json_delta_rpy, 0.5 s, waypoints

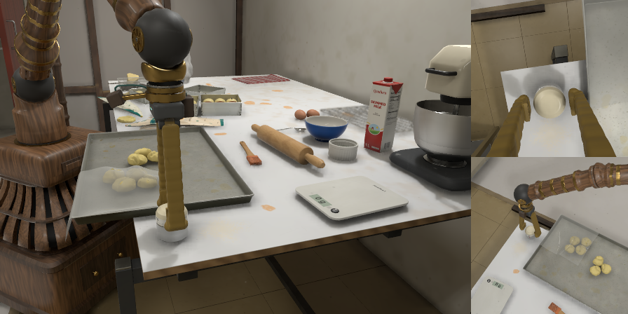R 967 -444 59, 0 0 -100, -71 71 0, 75. Camera 1364 -984 418, -41 84 -35, 90 44 1

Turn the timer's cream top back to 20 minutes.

{"arm": {"position": {"x": 0.0, "y": 0.0, "z": 25.0}, "rotation": {"roll": 0.1, "pitch": 0.0, "yaw": 0.1}, "grip": 0.64}}
